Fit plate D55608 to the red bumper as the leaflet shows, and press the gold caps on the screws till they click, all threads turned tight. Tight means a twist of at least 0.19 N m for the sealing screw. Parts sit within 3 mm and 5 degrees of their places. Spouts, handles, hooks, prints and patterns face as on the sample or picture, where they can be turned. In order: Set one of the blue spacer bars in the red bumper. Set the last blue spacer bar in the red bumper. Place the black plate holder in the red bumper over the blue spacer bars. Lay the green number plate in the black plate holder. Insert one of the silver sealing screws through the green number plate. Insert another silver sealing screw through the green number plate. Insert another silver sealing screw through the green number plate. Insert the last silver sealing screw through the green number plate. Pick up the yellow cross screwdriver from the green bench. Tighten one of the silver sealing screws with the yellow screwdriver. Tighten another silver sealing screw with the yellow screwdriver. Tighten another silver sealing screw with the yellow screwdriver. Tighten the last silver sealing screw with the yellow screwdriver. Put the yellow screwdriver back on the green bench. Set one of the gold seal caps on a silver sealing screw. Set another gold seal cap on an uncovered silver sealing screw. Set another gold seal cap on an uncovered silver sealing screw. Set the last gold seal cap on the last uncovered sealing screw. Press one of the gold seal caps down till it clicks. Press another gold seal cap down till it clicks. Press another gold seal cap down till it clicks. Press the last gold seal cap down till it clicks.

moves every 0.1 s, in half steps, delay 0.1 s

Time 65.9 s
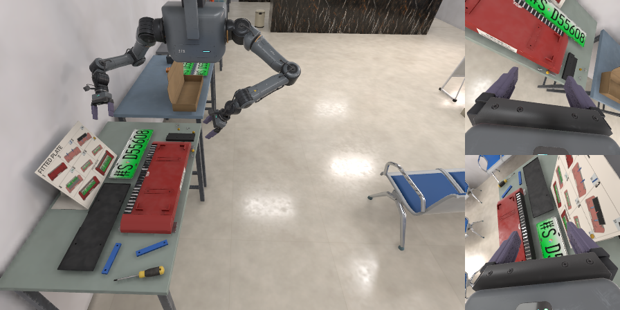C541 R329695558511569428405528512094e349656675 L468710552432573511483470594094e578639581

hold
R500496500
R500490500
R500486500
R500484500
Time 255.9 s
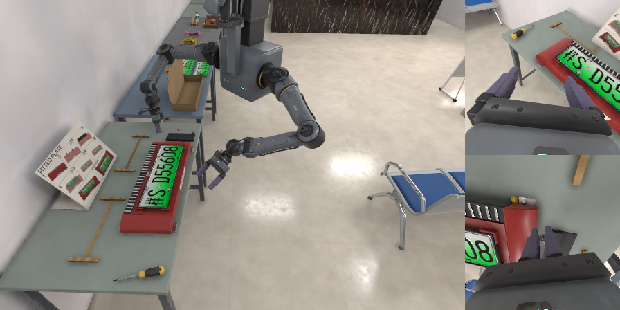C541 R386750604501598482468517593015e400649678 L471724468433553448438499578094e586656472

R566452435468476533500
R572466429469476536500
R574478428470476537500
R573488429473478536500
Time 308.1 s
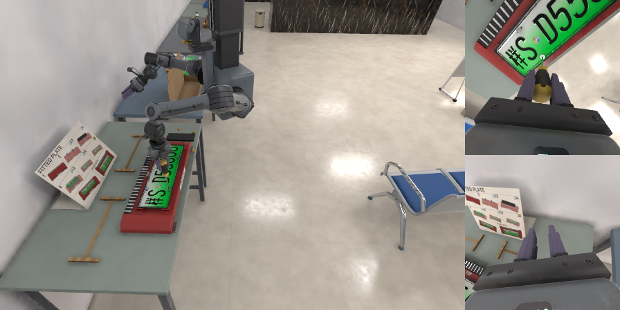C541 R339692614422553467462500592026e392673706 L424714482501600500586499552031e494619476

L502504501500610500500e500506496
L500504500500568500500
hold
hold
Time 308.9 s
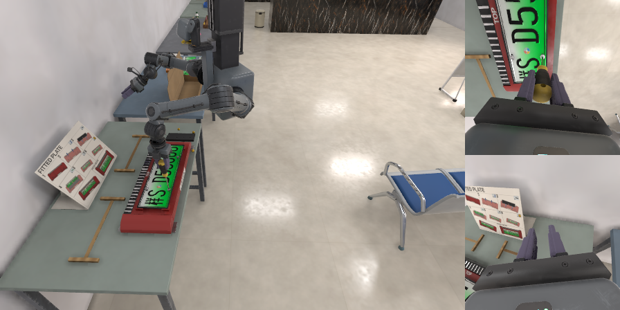C541 R339692614422553467462500592026e392673706 L424714482501600500598500479031e494619476

L500490500500492500500
L500490500500450500500
L498496499498406499500e501516489
L498500499498386499500
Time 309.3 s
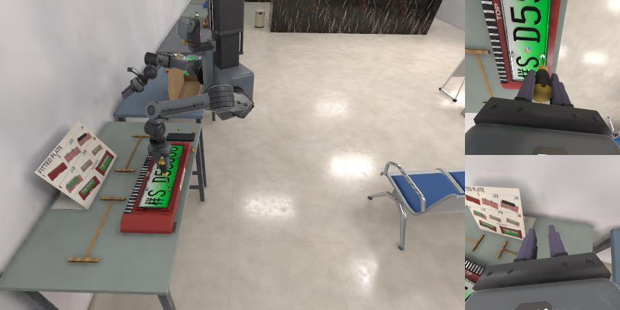C541 R339692614422553467462500592026e392673706 L424713482500600500600500495031e495619476

L498500499500382500500
L499498497500382500500e502518487
L499498497498384499500
L500500500498384499500e500500500
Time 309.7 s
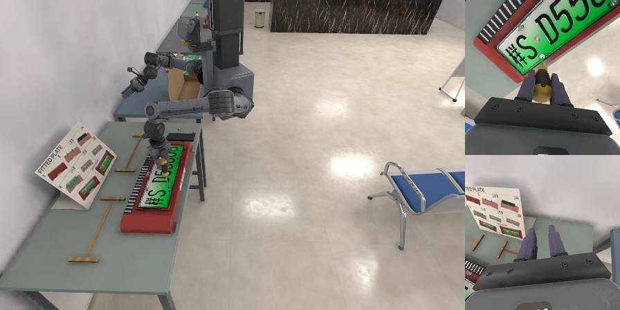C541 R339692614422553467462500592026e392673706 L424713482501600500568499574031e494623473

L500500500499382502500
L501500498499382502500e502496501
L501500498500382500500
L500500500498382499500
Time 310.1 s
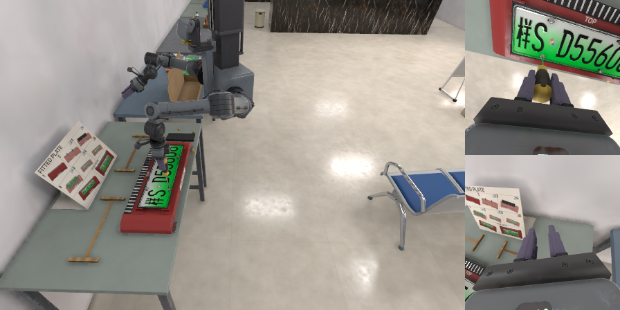C541 R339692614422553467462500592026e392673706 L424713482500600500485500599031e495623473

L500500500498382499500e499498502
L501500498500384500500
L503498499500384500500
L502498501500382500500e501496503
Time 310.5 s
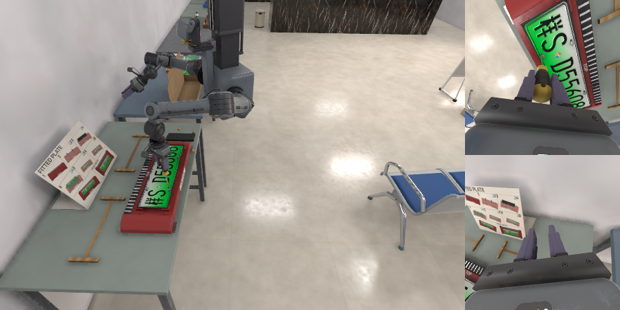C541 R339692614422553467462500592026e392673706 L424713482501600500414501550031e495623473

L502500501498382499500
L500500500498382499500e500500500
L500500500500382500500e502498501
L500500500500384500500
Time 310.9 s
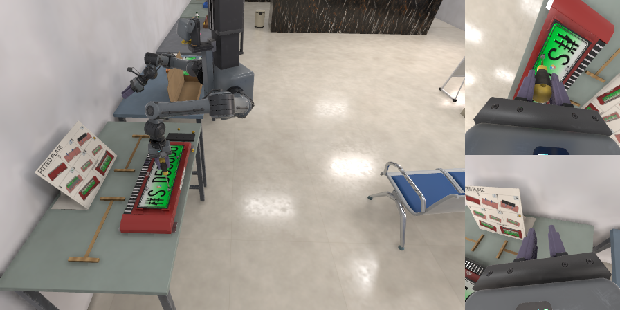C541 R339692614422553467462500592026e392673706 L424713482501600500407501464031e495623473

L501500503500384500500e501496503
L501500503500382500500
L499500502500390500500
L500506500500432500500
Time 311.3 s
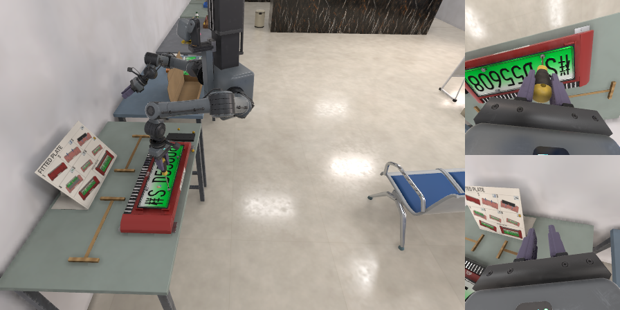C541 R339692614422553467462500592026e392673706 L424713482501600500469500405031e495623473

L500510500500484500500
L500508500500546500500
L500504500500594500500
L501502498500614500500
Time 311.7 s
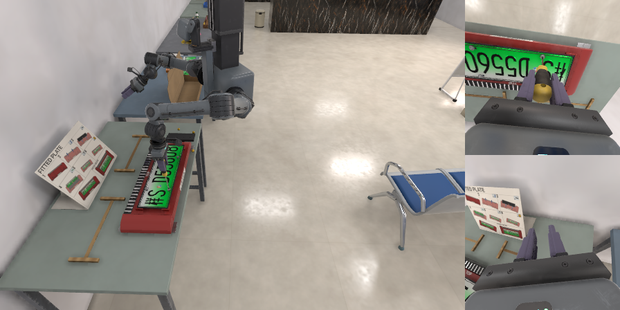C541 R339692614422553467462500592026e392673706 L424714482501600500484500401031e495624473

L501502498500618500500e500494504
L500504500500618500500
L500504500500618500500
L500504500500618500500e498488508
